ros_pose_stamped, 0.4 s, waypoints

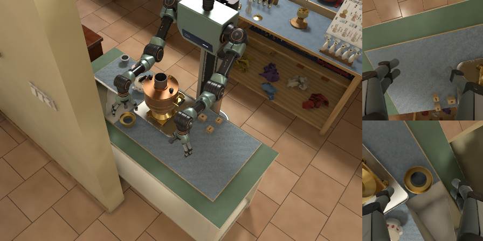R 662 -97 147, 4 -1 -100, 85 -52 4, 117, tips 0 -68 146, 12 66 147, -12 66 147. L 660 332 193, 1 0 -100, -27 -96 -1, 92, tips 0 55 145, 12 -55 146, -12 -54 147. Base. Camera 1418 894 1664, -48 -37 -80, -64 77 4
right_pose: {position: {x: 0.6621, y: -0.0971, z: 0.1471}, orientation: {x: 0.872, y: 0.489, z: 0.016, w: 0.016}}
right_gripper: {position: 0.1171}
right_thumb: {thumb_x: 0.0000, thumb_y: -0.0679, thumb_z: 0.1455}
right_index: {index_x: 0.0115, index_y: 0.0663, index_z: 0.1471}
right_middle: {middle_x: -0.0115, middle_y: 0.0663, middle_z: 0.1471}
left_pose: {position: {x: 0.6604, y: 0.3320, z: 0.1931}, orientation: {x: -0.991, y: 0.136, z: -0.004, w: 0.003}}
left_gripper: {position: 0.0924}
left_thumb: {thumb_x: 0.0000, thumb_y: 0.0551, thumb_z: 0.1453}
left_index: {index_x: 0.0115, index_y: -0.0547, index_z: 0.1461}
left_middle: {middle_x: -0.0115, middle_y: -0.0542, middle_z: 0.1466}
base: {forward: 0.0000, left: 0.0000, turn_left: 0.000}

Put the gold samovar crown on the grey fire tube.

right_pose: {position: {x: 0.6490, y: -0.1019, z: 0.1209}, orientation: {x: 0.868, y: 0.497, z: 0.001, w: -0.001}}
right_gripper: {position: 0.1179}
right_thumb: {thumb_x: 0.0000, thumb_y: -0.0678, thumb_z: 0.1456}
right_index: {index_x: 0.0115, index_y: 0.0666, index_z: 0.1470}
right_middle: {middle_x: -0.0115, middle_y: 0.0666, middle_z: 0.1470}
left_pose: {position: {x: 0.6602, y: 0.3319, z: 0.1930}, orientation: {x: -0.991, y: 0.136, z: -0.003, w: 0.003}}
left_gripper: {position: 0.0921}
left_thumb: {thumb_x: 0.0000, thumb_y: 0.0556, thumb_z: 0.1453}
left_index: {index_x: 0.0115, index_y: -0.0549, index_z: 0.1463}
left_middle: {middle_x: -0.0115, middle_y: -0.0547, middle_z: 0.1466}
base: {forward: 0.0001, left: 0.0000, turn_left: 0.000}
